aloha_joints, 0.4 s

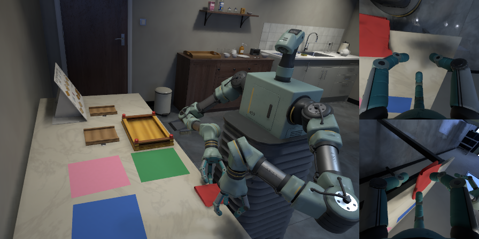R joints 36 35 -79 136 38 -65 45, 327 44 12, 31 73 -60, 24 56 80, 52, tips 0 -34 146, 29 17 147, -29 17 147. L joints 62 51 -64 124 123 -128 57, 400 244 70, 0 0 -100, -56 83 0, 50, tips 0 33 147, 28 -17 147, -28 -16 147. Torso joints 339. Base. Camera 867 716 693, -42 -80 -43, -90 42 9
[1.077, 0.894, -1.121, 2.168, 2.142, -2.231, 0.997, 0.35, 0.000, 0.033, 0.147, 0.028, -0.017, 0.147, -0.028, -0.016, 0.147, 0.627, 0.619, -1.372, 2.374, 0.671, -1.130, 0.791, 0.36, 0.000, -0.034, 0.146, 0.029, 0.017, 0.147, -0.029, 0.017, 0.147, 0.339, 0.000, 0.000, 0.000]

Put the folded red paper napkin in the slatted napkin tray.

[1.077, 0.894, -1.121, 2.168, 2.142, -2.231, 0.998, 0.35, 0.000, 0.033, 0.147, 0.028, -0.017, 0.147, -0.028, -0.016, 0.147, 0.636, 0.518, -1.374, 2.330, 0.679, -1.199, 0.825, 0.30, 0.000, -0.029, 0.147, 0.025, 0.015, 0.147, -0.025, 0.015, 0.147, 0.339, 0.000, 0.000, 0.000]
